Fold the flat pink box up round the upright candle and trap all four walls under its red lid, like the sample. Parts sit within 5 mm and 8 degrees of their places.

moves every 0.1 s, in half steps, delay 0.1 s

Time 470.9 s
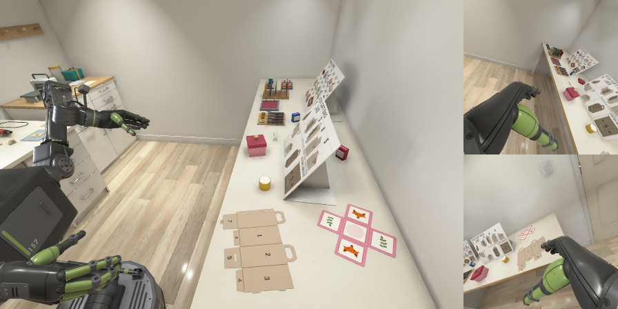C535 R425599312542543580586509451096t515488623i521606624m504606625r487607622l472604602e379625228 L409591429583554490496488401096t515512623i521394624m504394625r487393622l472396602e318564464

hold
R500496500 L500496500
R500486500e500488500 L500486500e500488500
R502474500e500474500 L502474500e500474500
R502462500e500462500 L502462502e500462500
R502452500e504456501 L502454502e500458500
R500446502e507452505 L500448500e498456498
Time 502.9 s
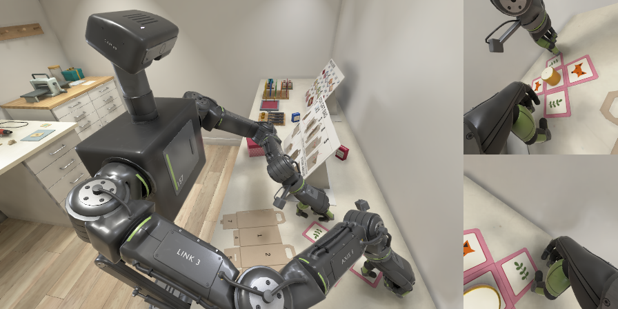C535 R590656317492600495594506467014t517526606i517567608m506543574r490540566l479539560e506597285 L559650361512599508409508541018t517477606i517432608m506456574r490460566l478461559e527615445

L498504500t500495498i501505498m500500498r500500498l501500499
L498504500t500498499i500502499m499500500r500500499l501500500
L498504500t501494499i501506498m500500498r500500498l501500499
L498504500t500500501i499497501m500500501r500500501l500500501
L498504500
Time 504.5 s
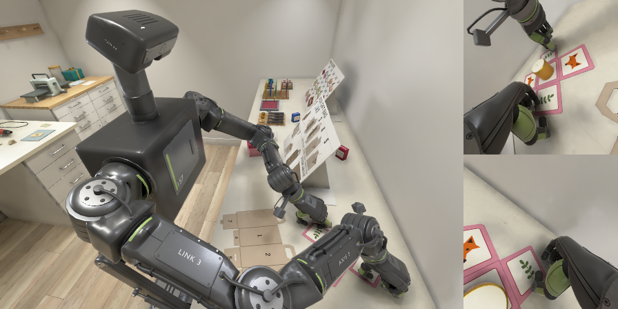C535 R590660318492600495595506469014t517526606i517567607m506543574r490540566l479539560e506599286 L559660361512599508409508541014t517474606i517432608m506457574r490460566l479461560e524619445

hold
Ri500501501
hold
R495502505 L501500496
R491502509i499502501 L505500493t501500501
R489502510 L507500493i500500501
R491500505 L505500495
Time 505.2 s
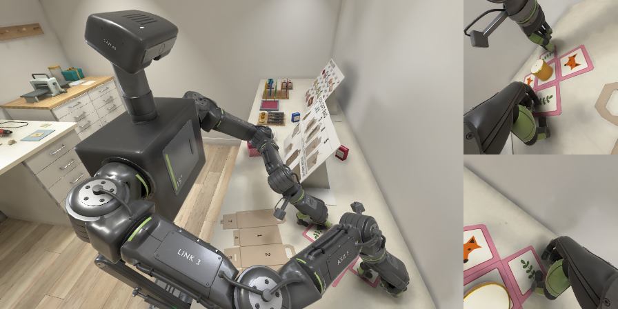C535 R590660319493600495595506469014t517526606i517568607m506543574r490540566l479539560e506599286 L560660360512599508409508542014t517474606i517432607m506457574r490460566l479461560e524619444

R494498503i500500501 L502498498
R496496503i500499501 L500496498
R496492503 L500490498e506492499
R496486503i500498500 L500484498e508488499
R494474503 L501474496
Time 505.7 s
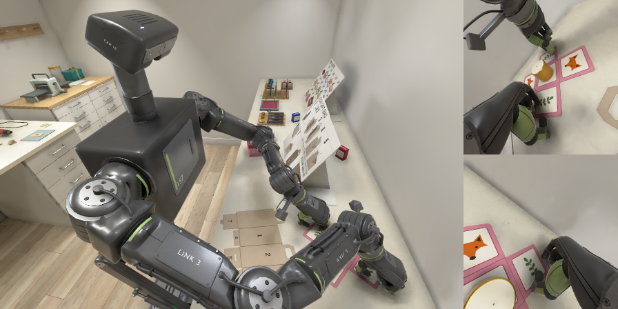C535 R589659320492600495595506469016t517526606i517570609m506543574r490540566l479539560e506599286 L561659360512599508409507542015t517475607i517432608m506457574r490460566l479461560e525618443

R493466505i501496499 L503466494
R487462510 L507458489t501498499
R484460516i501495498 L512456484
R481460521i501494498 L517456477
R475464526i501494497 L521462475t502497498
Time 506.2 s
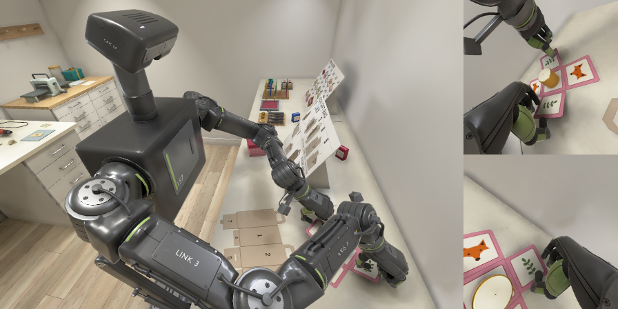C535 R587651321492600495595506468016t517526606i517571609m506543574r490540566l479539560e506596284 L562651358512599508409508542016t516476607i517432608m506457574r490460566l479461560e528615441

R472472530i501494498e504486497 L524468470t502496498
R475474526 L523474473t500499500
R482482517i500499500 L512482484t499501500
R492486503i500502500 L501488496t499501501
R498476486504498497500i500502501 L495478505
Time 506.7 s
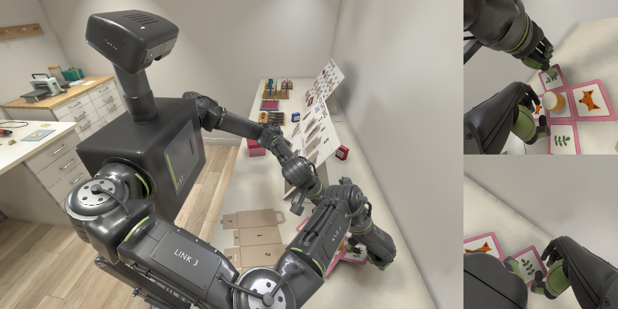C535 R582644327492600495595506469013t517526606i518565607m506543574r490540566l479539560e506593283 L568644351512599508409508541013t518473606i517432608m506457574r490460566l479461560e531612434

R500464474508496497500 L491462507
R497474460511494494500 L493470505
R490492459513492494500
R490500471509494495500
R495498491504498497500
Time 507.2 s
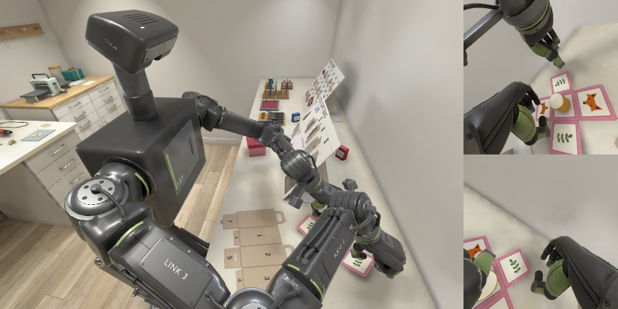C535 R581640320496600502596505473014t517526606i518567608m506543574r490540566l479539560e501592274 L567639352512599508409508541013t517473607i517432608m506457574r490460566l479461560e532610434

hold
hold
hold
Ri499501500
R498498500t500495506i499508504m500501505r500500501
Rt500479514i498527508m499511522r499502515l501498505
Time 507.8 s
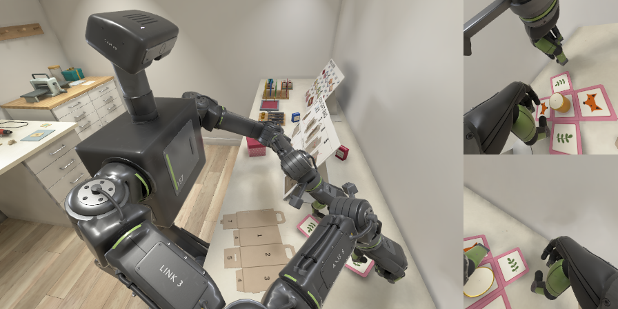C535 R581640319497600504597504474014t517526606i517567608m506543574r490540566l479539560e500593272 L567639352512599508409508541013t517473607i517432608m506457574r490460566l479461560e532610434

Rt500458512i498546504m498546539r497523541l499506529
Rt498447497i503550496m498578530r495564545l494540544
Rt497458488i505532493m499576510r496588522l488577525
Rt497477487i503518493m500548494r500570499l492576499
Rt499493493i503507496l494549481
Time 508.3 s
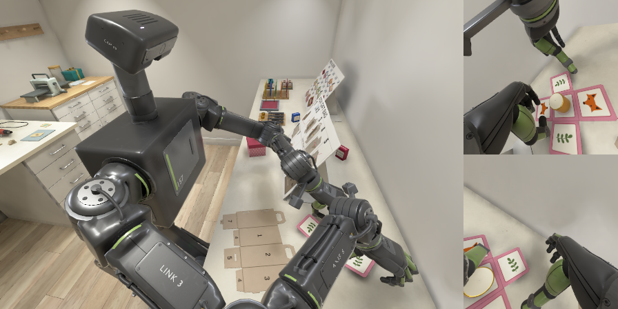C535 R581640319497600504597504474096t516472614i518622611m504613615r486595616l473574605e500593272 L567639352512599508409508541013t517473607i517432608m506457574r490460566l479461560e532610434

Rt500497497r502510494l501517487
R496498501502500500500t501503502i502495504m500494505r501494505l503495505 L503500506
R487494506508496497500t500511509i500489510m500488510r500488510l504490509 L522508531e496494531
R477492509515492494500t500511509m500488510r500488510l502489510 L539520561500496498500e489494556
R469490512519488493500t500511508i500489509m500488509r500488509l501489508 L523532580499488496500e479506565
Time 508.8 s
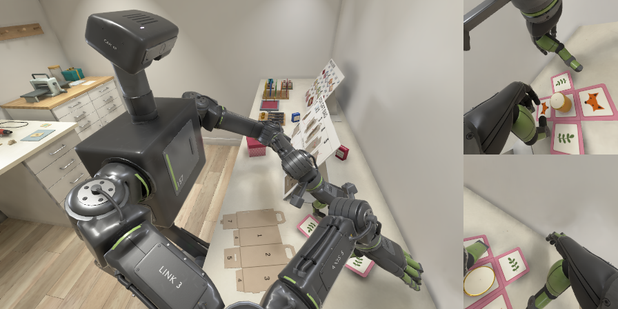C535 R580639320497600506597504475096t515468610i521624611m504625613r488624610l471616594e499593271 L569640355512599508409508542013t517473607i517432608m506457574r490460566l479461560e532610437

R468488514519488491500i500486509m500487508r500487507l500489508 L491538580497480496500e470518563
R466488515521488491500t500505502i500486508m500487506r500486505l501490506 L451536559497476496500
R465488513521488491500t500504502i500484506m500487504r500486503l500492505 L428538538499476494500
R467490511521486493500t500505503i500486503m500488501r500490501l500494503 L446546517501484496500
R469490510521486493500t500508504i500488500m500488500r500487500l500497502 L475554505
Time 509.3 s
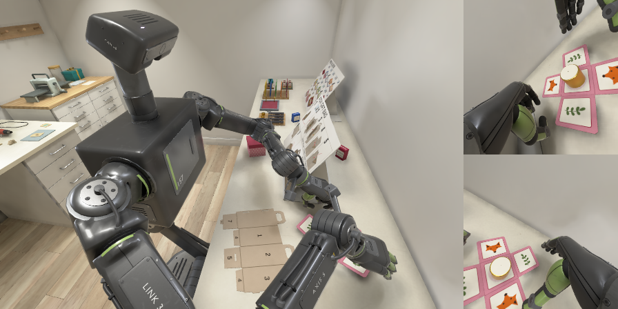C535 R572637324503597524599500487096t515480619i521604625m504605625r488604621l472600604e490597262 L564649372514599508404512525013t517473607i517432608m506457574r490460566l479461560e525615451

R469490512521488491500t500510504m500489499r500488500l501494503e464506473 L496546499
R468492514521488491500t500513503i500498498m500488500r500488500l501493503 L500532498
R468490514521488493500t500510502i500493499m500488500r500489500l500490503 L500514498
R468492514521488493500t500515501i500489500m500494500r500495500l500489502
R468494514521488491500t500513500m500495500r500495500l500494500 Lt500501500i500500499
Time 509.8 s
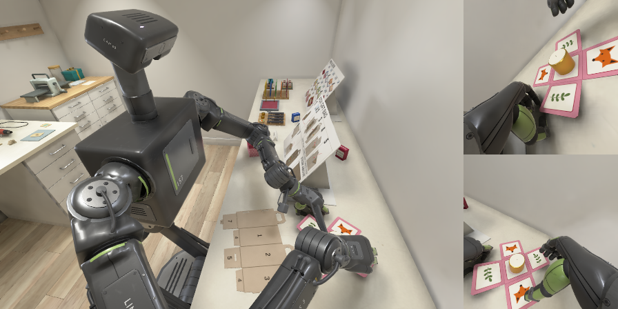C535 R564635328506590543600494498078t515495624i521590625m504586625r488586621l473591609e480599255 L561660372514598509403512523013t517473606i517432608m506457574r490460566l479461560e521619451

R467504512521488491500t500512500m500497500l500497500
R469516512521486493500i501500500m500500501l500499500 Lt501501501
R470528514521486493500t500504500i500496500m500497500l500499500 Lt501501501
R472542514519488491500t500504500i500499500m500499500 L498500500
R473550512517490492500t500506500i500496500m500497500
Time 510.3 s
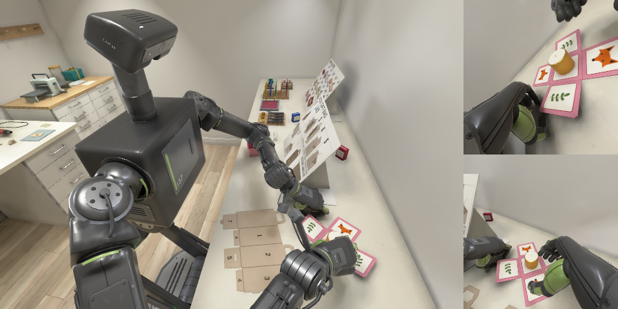C535 R556637333506579561599486508057t515510624i521581625m504582626r488581621l473583609e471604251 L561660372514599509403512523013t517473606i517432607m506457574r490460566l479461560e521619451

R481550509512494496500t501515498i500494499m500496499 Lt501502501
R491546505506498499500t500501500i500502500m500501500
R494544503m500501500
R498542500
R498534500
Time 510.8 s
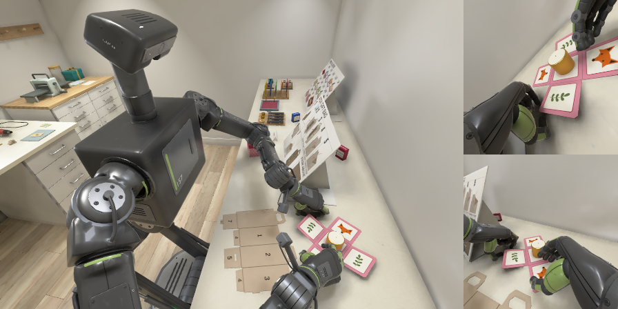C535 R552650335506573568598482511048t515516624i521579625m504580625r488581621l473583609e466609252 L561660372514599509403512523014t517474606i517432607m506457574r490460566l479461560e521619451

R498526502 Lt502502502
R498514502
hold
R496512503r498501501
Rt498499500
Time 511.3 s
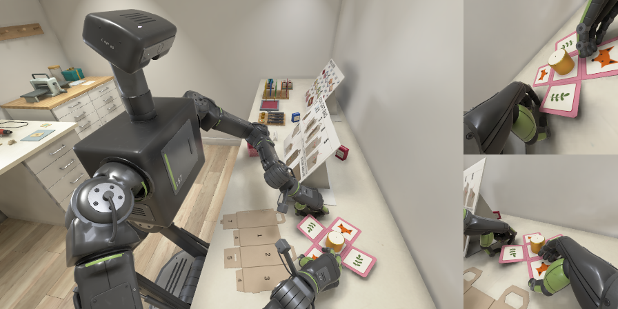C535 R552654335507573568597480511051t516514624i521580625m504580625r489580621l473583609e466611253 L561659372514599509403512523014t518474607i517432607m506457574r490460566l479461560e521619450

Rr497501501 L500502500t500501501
R496510503 L505500491
L508498485
R498510502t498498500r497501501 L510498483
L510496486
Rr497502502 L511488488497500496500
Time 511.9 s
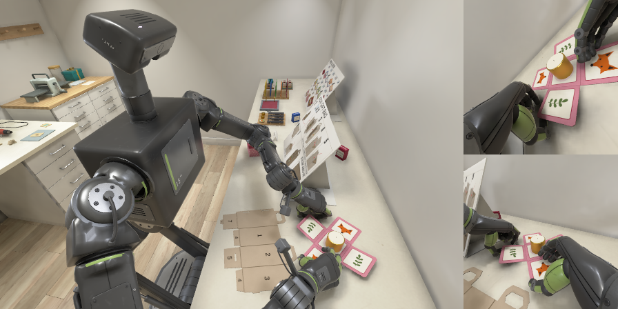C535 R552654335507573568597480511052t515514624i521580625m504580625r488580621l473583609e466611253 L563659369514599510403512523015t517474607i517432607m506457574r490460566l479461560e522620448

R496510501t498499500 L509478491497500494500
Rr497503502 L509466489499500492500t500499499e513488492
Rt498499500 L512460486499500490500e516484488
Rr497504501 L516460482
L517466479t499499499
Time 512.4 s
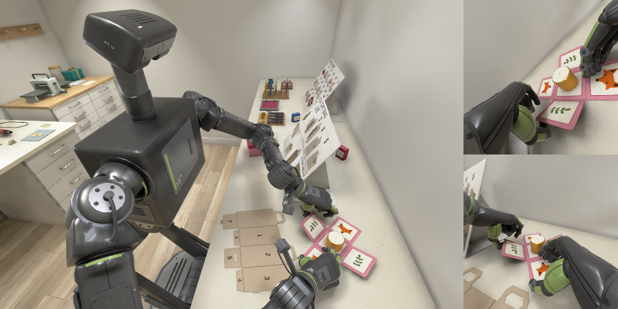C535 R552653335508573568597480511052t515513624i521580625m504580625r488580622l473583609e466611253 L566652366520598508404518522015t518475607i517432607m506457574r490460566l479461560e525618445

Rr496504501 L521470477
Rr496504500 L523476475
L525480472
L524488470t500499500
Rt499499500r497504501 L526492470
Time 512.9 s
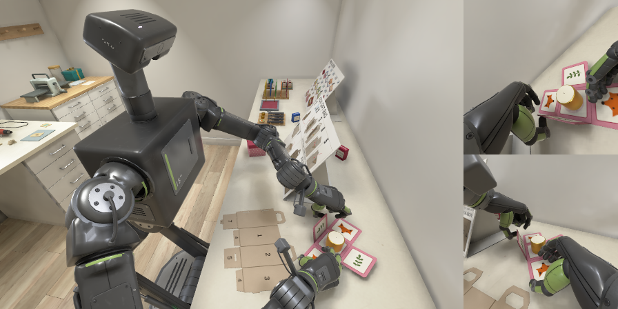C535 R552653335507573568597480511052t514513624i521580625m504580625r487580621l473583609e466611253 L572646359520598508404518522014t517474606i517432607m506457574r490460566l479461560e529615438

L524498470
Rt500499500r497505501 L516500482
L504498497
L488494516t501499499
L477490527
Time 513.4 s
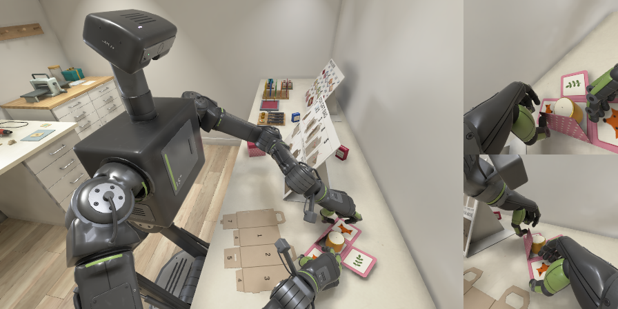C535 R552653335507573568597480511052t514513624i521580625m504580625r487580621l473583609e466611253 L576645354520598508404518523014t517474606i517432607m506457574r490460566l479461560e530614432

L477476527t501500500
L484466516500502502500
Rt500499500 L500474486499508510500e515480490
Rr498505501 L518490457501514520500
L526498438502518526500
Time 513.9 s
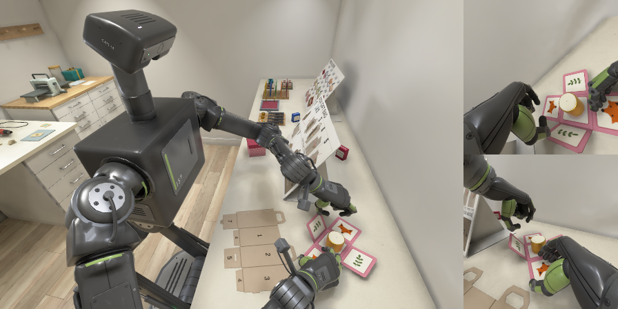C535 R552653335507573568597480511052t515513624i521580625m504580625r487581621l473583609e466611253 L572640356516598507404514526014t518473606i517432607m506457574r490460566l479461560e531612435

Rt500499500 L527500432502520528500
L527502434502520526500
L527506434500520526500
Rr497505501 L527518434500520526500
L527526434502520526500
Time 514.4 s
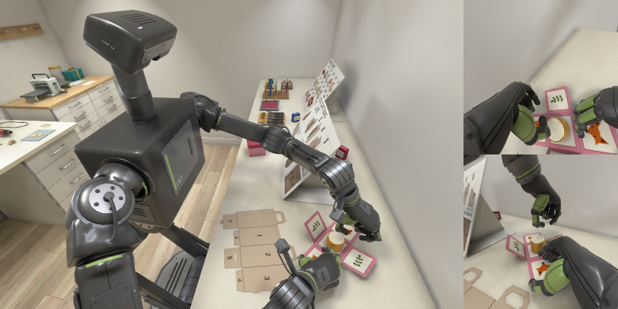C535 R552654335507573568597480511052t515513624i521580625m504580625r488581621l473583609e466611253 L579641337492599509411489543014t518473606i517432607m506457574r490460566l479461560e535606417

L524534438501518524500
Rr496505501 L521538447499516520500
L515546462500512514500e486466429
L507552481501508508500e489474451
L504546497e493492479
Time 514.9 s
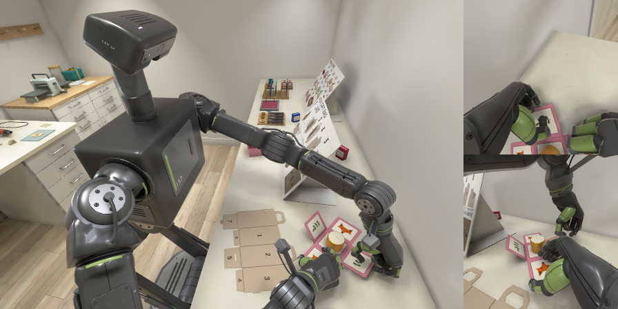C535 R552654335507573568597480511052t515513624i521580625m504580625r488581621l473583609e466611253 L584652323474596514422471555014t518473606i517432607m506457574r490460566l479461560e533598394

Rt499499500 L501532504e495504497
Rr496506501 L499514504e501504504
Re506494499
hold
hold
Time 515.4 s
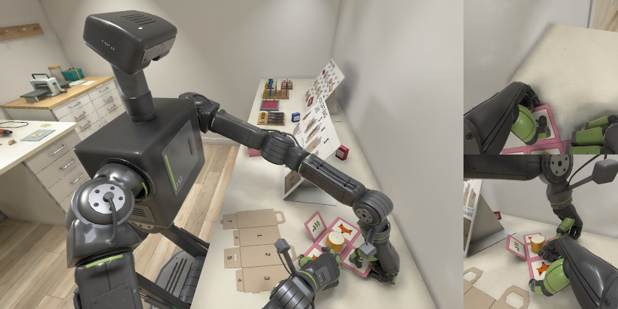C535 R552654335507573568597480511052t515513624i521580625m504580625r487582622l473583609e466611252 L583658323474595514423471556014t518473606i517432607m506457574r490460566l479461560e532597392

Rr497502501 L500500502
Rr498499501
Rr498497501 L499498504
Rr498496501 L495496507
Rr499495501 L490496514
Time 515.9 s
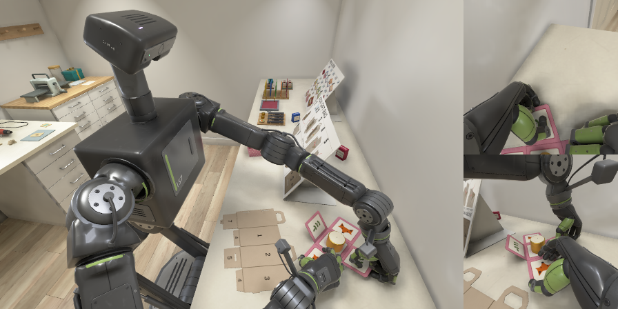C535 R552654334508573568597479511052t515513624i521580625m504580625r486586622l473583609e467610252 L584658323474596514423471556014t518473606i517432607m506457574r490460566l479461560e532597392

R495508505 L488496516e510502531
Rr499494500 L488496514498502500500e512496529
R495510505t498500500 L489486512
Rr499494500 L490476514500500500500i500501500
Rr499493499 L488466514
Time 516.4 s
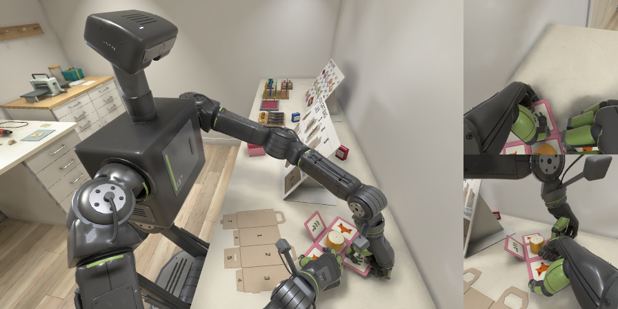C535 R552653334507573568597480511053t515512624i521580625m504580625r487584622l473583609e467610252 L581656326474596514423471557014t518473606i517431608m506456574r490460566l479461560e535597399

Rr499492499 L484462518i500502500
Rt498501500 L483464523495500497500
Rr499492499 L479468525493500491500i500503499
Rt498502500r499492499 L477474527492498489500
Rr500492499 L476480530492498489500
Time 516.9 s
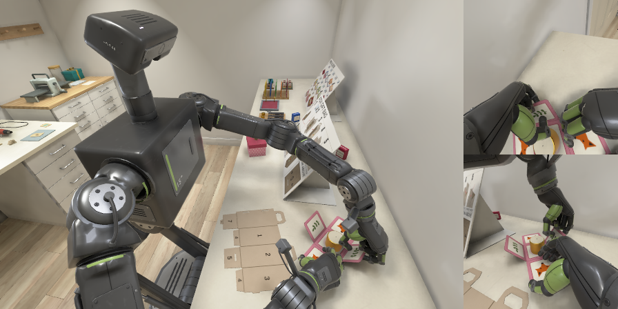C535 R552653335507573568597480511053t515512624i521580625m504580625r487583621l473583609e467610252 L577647331479597511421477557014t518473606i517432608m506457574r490460566l479461560e538596410

Rr500492500 L474484532493500493500
L472488532495500495500
L474492532
L476498530i500501500
Rt499500500 L485498520
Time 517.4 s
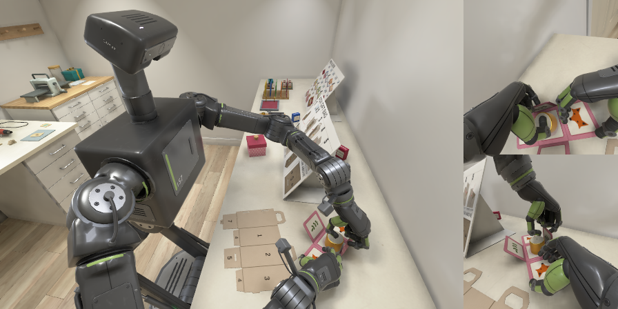C535 R552653335507573568597480511051t515514624i521580625m504580625r488578621l473583609e467610252 L570645339485599506420484557013t518473606i517433607m506457574r490460566l479461560e538598424

Rr498497500 L497498505
L512494484
Rr498498500 L523488473
L521474475i500499500
Rr498499501 L512462484500504500500
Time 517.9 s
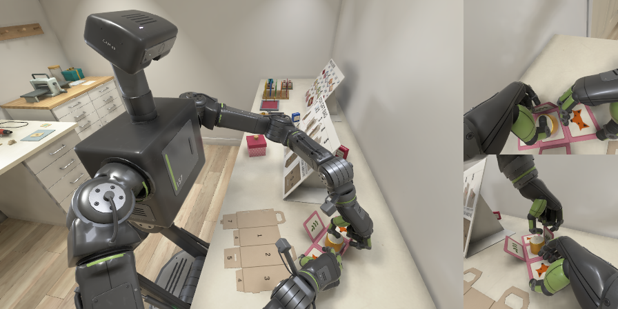C535 R552653335507573568597480511051t515514624i521580625m504580625r488578621l473583609e467610252 L573643337484599506420483557013t518473606i517433608m506457574r490460566l479461560e538598423

L500464498500512498500
Rt500499500 L491472511499520496500
Rr498500500 L486476518501524494500
L484476518501526494500
Rr498501500 L486478518501524496500
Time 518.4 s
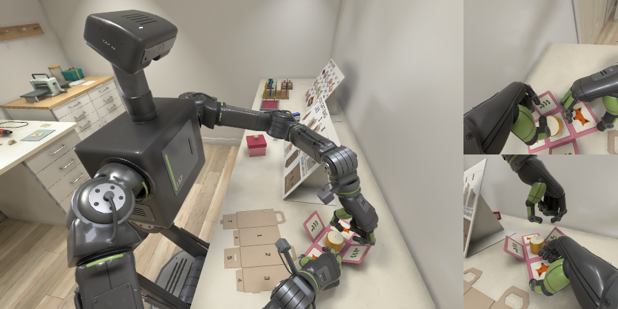C535 R552653335507573568597480511052t515514624i521580625m504580625r488579621l473583609e467610252 L572635338489599509429485569014t518473606i517432608m506457574r490460566l479461560e540594424

Rr498501501 L490482514500518498500
L493488507500510498500
Rr498501501
Rt500498500r498502501
L500500502
Rr497502501
Rr497503501
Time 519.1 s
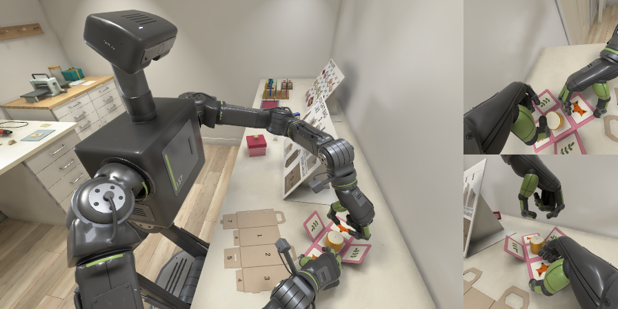C535 R552653335507573568597480511052t515513624i521580625m504580625r488579621l473583609e467610252 L570633340492599511437486576014t518473606i517432608m506457574r490460566l479461560e540593427

hold
L501500504
Rr497504501
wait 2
Rr497504501 L499506504500486498500t499508501i499493500
L499514506497472496500t498514507i498483510
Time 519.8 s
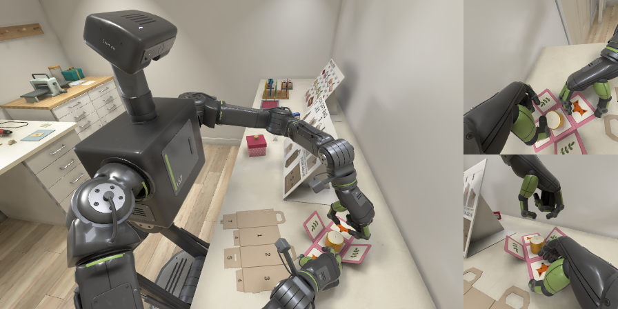C535 R552653335507573568597480511053t515513624i521580625m504580625r488580621l473583609e467610252 L570633340492599511436487576014t518473606i517432608m506457574r490460566l479461560e540593428

Rt500500499r497505501 L499518508497468496500t497516510
L499516508497466496500
L499518508497466494500t499506504i500497501
Rt500500501 L499518508497466494500
Rr497505501 L499518508499466494500t500501500
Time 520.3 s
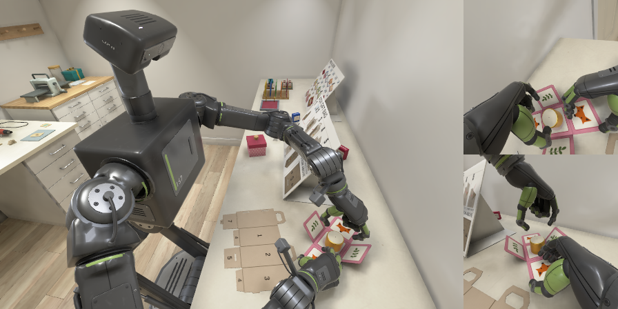C535 R552653335507573568597480511053t515513624i521580625m504580625r488580621l473583609e467610252 L570638342494600505416492553040t515491616i515415617m506457574r490460566l479461560e539597428

L499518508499468496500
Rr497506501 L499518508497466496500
L499518508497466494500
L497518506499466494500
L499516506499468496500
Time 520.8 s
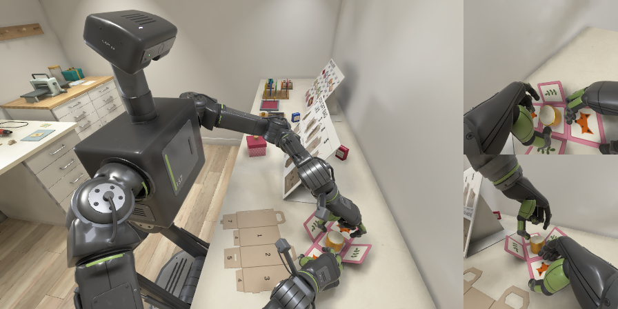C535 R552654335507573568597480511052t516513625i521580625m504580625r487585622l473583609e467610252 L570643343497600501403497524040t515491616i515415617m506457574r490460566l479461560e537601426

Rt499500499r498500501 L499520506497474496500
Rr498499501 L499522506497482496500e497510492
Rr498498501 L499526504500490498500e497508494
Rr498497501 L498530502
Rr498496500 L498532502
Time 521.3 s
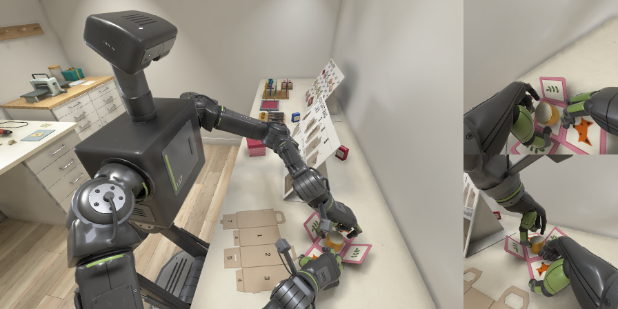C535 R552654335507573568597480511052t515513624i521580625m504580625r487585622l473583609e467610252 L570649344500600500400500506040t515491616i515415617m506457574r490460566l479461560e536605423

Rr498496500 L498528502
Rt500500501r498495500 L498516502
L498506500
Rr498494500
Rr499493500 Lt500497497i500505493
Lt500495493
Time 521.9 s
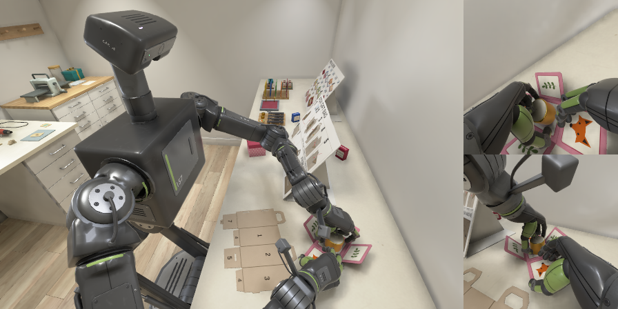C535 R552654335507573568597480511052t515514625i521580625m504580625r487584622l473583609e467610252 L570654344500600500400500506040t515491616i515415617m506457574r490460566l479461560e535608423

Rr499492499 Lt501495493i501505493
L498502502t501496494i501504496
Rr499491499 Lt501496496i501504497
Rt499500499 Lt500499500i500500499
Lt500497499i500503499m500499500r500500499l500500499
Rr499491499 Lt500495499i500505499m500500497r500500497l500500497
Lt501493498i501507498l501500497
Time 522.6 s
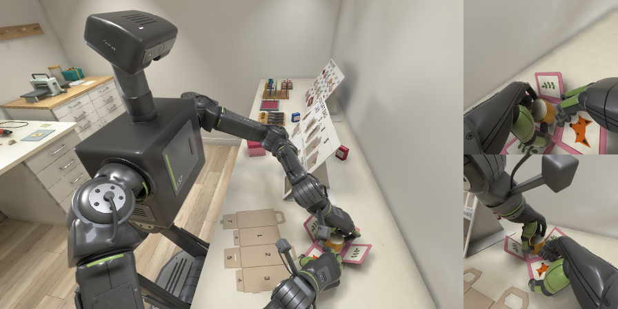C535 R552654335507573568597479511052t515513624i521580625m504580625r487583622l473583609e467610252 L570654344500600500400500506029t516484608i516423608m506457573r490460566l479461559e534608423

L499500504m500500497r500500497
Rt500500501 L497498506i501505499m500500497r500500497l501499498
R494508501499500504500 L497500506t500496499i500503500m500500497l500500498
Rr499495501 L499500506t500497499i500502500m500500498
L499500504t500499500i500501500m500500501r500500501l500500501
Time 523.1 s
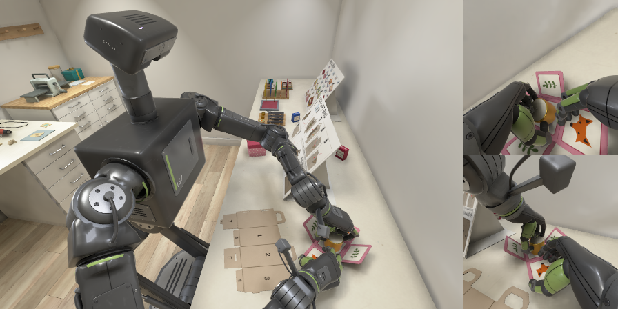C535 R552654335507573568597479512052t515513625i521580625m504580625r487579621l473583609e467610252 L570654345500600500400500506027t516483607i517425607m506456568r490460562l479460555e534608424

R494510501r499496501 Lt499501500i500499499m500500502
Lt499504502i500497500
Rr499497500 Lt499505504i499496504
Rr499498500 Lt498507508i499495508m500500503r500500502l500500501
Lt499504505i499494508m500501505l500500502
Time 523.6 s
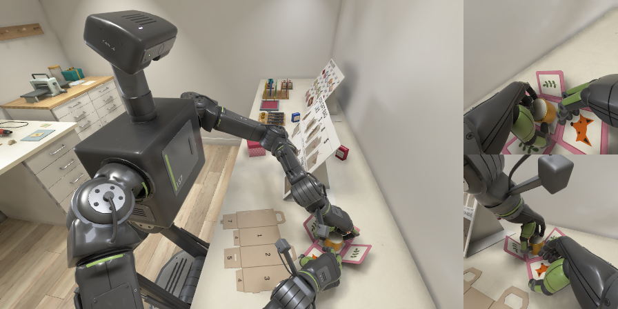C535 R552653335508573568597479512052t515513625i521580625m504580625r488578622l473583609e467610252 L570654345500600500400500506032t516486609i516422608m506456569r490460563l479460556e534608424

Rt500500499 Lm500501505r500500502
Rr499499500 L498496502m500500505r500500502
L500468502m500499504l500501501
Rr498499500 L500440500500506502500t500500501m500499504
L499438496500518502500m500499500
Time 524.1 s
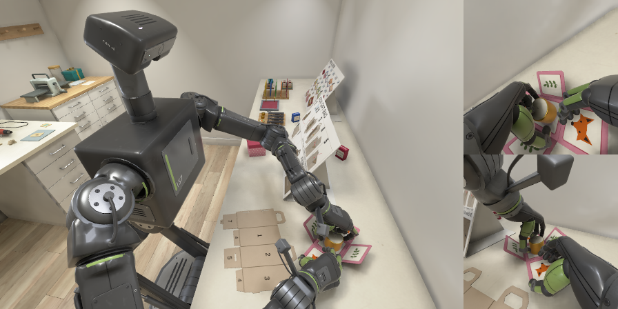C535 R552654335507573568597479511052t515513624i521580625m504580625r488579621l473583609e467610252 L570652345500600500400500506038t515490614i515416616m506457575r490460565l478460558e535607424

Rr498500501 L499458494503528504500m500500499l501500501e512468513
Rr498500501 L499470494503534506500m500500498
Rr498500501 L499476494501536506500
Rr498501501 L499480494501536506500
L497480494501536506500
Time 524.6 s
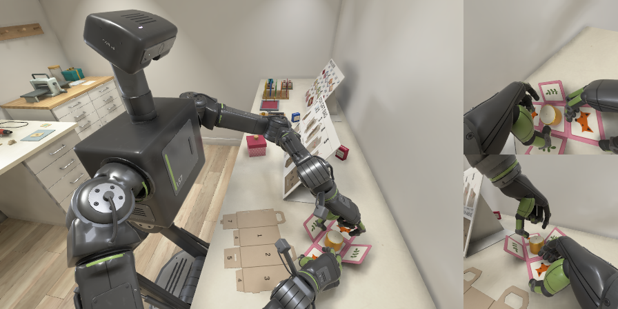C535 R552654335507573568597479511052t515513624i521580625m504580625r488579621l473583609e467610252 L570641344496600503405496531039t515490615i515416616m506456575r490460566l479461560e538600427

Rr497501501 L497480494501536506500
L499480494503536506500
Rr497502501 L499480494503534506500
L499482494501534506500
L499482494501532504500
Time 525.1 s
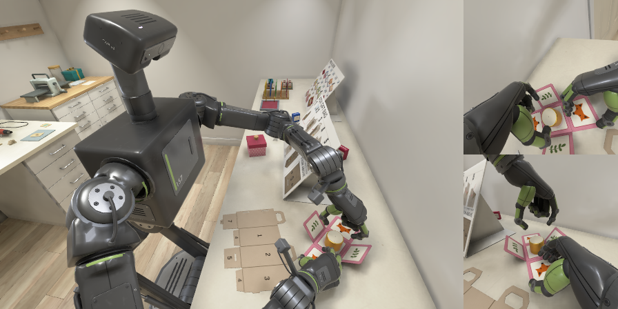C535 R552653335508573568597479511052t515513624i521580625m504580625r488580621l473583609e467610252 L569636342492599507421489560039t515490615i515416616m506456574r490460566l479461560e539596429

L499484496501528504500
Rr497503501 L498490498500516502500
hold
hold
hold
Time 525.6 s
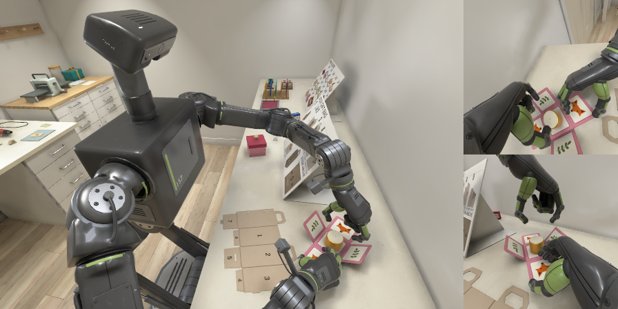C535 R552653335507573568597479511052t515513624i521580625m504580625r487580622l473583609e467610252 L569634341491599510434487574039t515490615i515416616m506456574r490460566l479461560e539594428

Rr498503501 Lt500502500i500498500
Rr498504501 Lt501511504i500487501m499496513r500500506l500501501
Lt501528504i502470498m498475534r498492527l500501515
Lt500540494i505464493m498435538r495457547l497481540
Rr497504501 Lt500534488i506468490m499421521r495419535l492439540
Lt499520488m500441502r496423515l488417511
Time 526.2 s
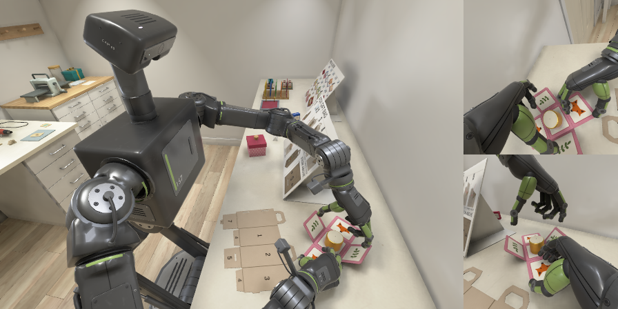C535 R552654335507573568597479511052t515513624i521580625m504580625r488580621l473583609e467610252 L569634341491599510434487574096t516523617i518383613m504417615r486441606l478456589e539594428

Lm500473494r501453495l493435488
Lt500502497m500489495r503483493l498468479
Rr497505501 Lt500501498r503490494l501490490
L502506498505502503500l500495495
L505518493509502509500
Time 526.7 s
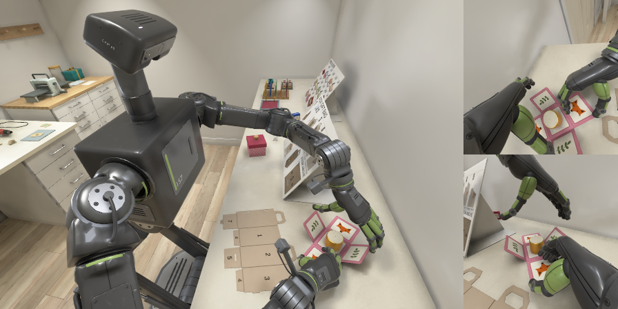C535 R552654335507573568597479511052t515513624i521580625m504580625r488580621l473583609e467610252 L569634341491599510434486574096t515536606i521371607m504370609r487372606l469376585e539594428

L509526491514500512500l500499499
L509524491514500512500
L507526491514502514500t500500501
Rr497505501 L505532495516502516500
L498528502514500512500
